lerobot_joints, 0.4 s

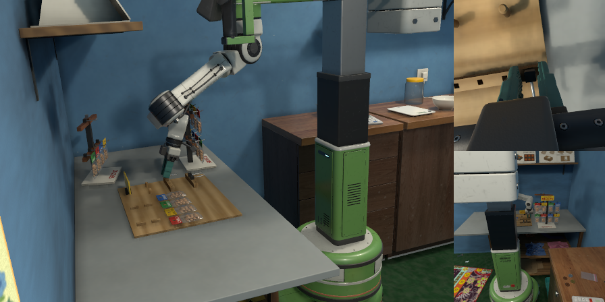R joints -23 66 120 114 -35 -82 -108, 628 -194 846, 34 1 -94, 3 -100 0, 24. Torso joints 548. Base. Camera 899 1550 1459, -29 -91 -29, -95 31 -6
{"j1.pos": -22.9, "j2.pos": 65.7, "j3.pos": 119.8, "j4.pos": 114.4, "j5.pos": -34.9, "j6.pos": -81.6, "j7.pos": -108.3, "grip.pos": 25, "t1.pos": 547.6, "forward.pos": 0.0, "left.pos": 0.0, "turn_left.pos": 0.0}

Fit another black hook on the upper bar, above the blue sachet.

{"j1.pos": -23.0, "j2.pos": 65.7, "j3.pos": 119.8, "j4.pos": 114.4, "j5.pos": -34.9, "j6.pos": -81.5, "j7.pos": -108.2, "grip.pos": 8, "t1.pos": 547.7, "forward.pos": 0.0, "left.pos": 0.0, "turn_left.pos": 0.0}
